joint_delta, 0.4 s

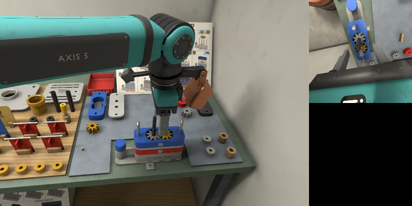R joints 8 -2 99 0 83 29, 634 -82 141, 0 0 -100, 60 80 0, 66. Camera 337 -333 512, 57 53 -63, 71 -70 5

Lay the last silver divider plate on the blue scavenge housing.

R435504456500540337500
